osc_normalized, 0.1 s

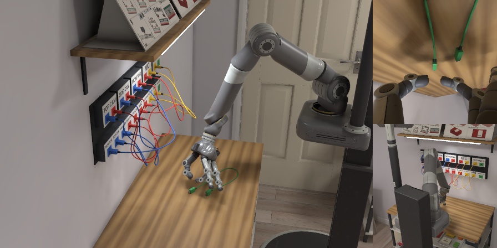R 538 335 838, 17 50 -85, -89 44 8, 24, tips 0 -25 158, 30 125 157, 0 22 160, -30 125 157. Base. Camera -7 1846 1852, 32 -85 -42, -93 -36 1

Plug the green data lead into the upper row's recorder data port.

[0.001, 0.008, -0.041, 0.009, -0.004, 0.007, 0.69, 0.000, 0.000, 0.000, 0.000, 0.000, 0.000, 0.000, 0.000, 0.000, 0.000, 0.000, 0.000, 0.000, 0.000, 0.000]
